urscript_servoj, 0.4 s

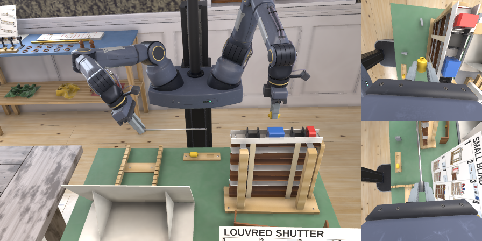R joints 41 63 80 75 126 -85 -59, 554 -180 323, -1 47 -88, 100 1 0, 15. L joints -19 30 -34 83 -3 68 80, 507 300 348, 0 -1 -100, 100 0 0, 25. Torso joints 584. Base. Camera 1456 75 1019, -80 -9 -59, -7 100 -7
servoj([0.7162, 1.0942, 1.4033, 1.3145, 2.1933, -1.4752, -1.0320]) # right
rq_move(221) # right
servoj([-0.3242, 0.5180, -0.5941, 1.4447, -0.0603, 1.1822, 1.3935]) # left
rq_move(198) # left
set_torso([0.584])
set_base([0.000, 0.000, 0.0000])

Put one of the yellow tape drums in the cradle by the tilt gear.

servoj([0.4864, 1.1493, 1.3384, 1.1670, 2.1602, -1.4579, -0.9612]) # right
rq_move(255) # right
servoj([-0.1257, 0.6941, -0.5625, 0.9967, 0.0202, 1.4184, 1.2612]) # left
rq_move(255) # left
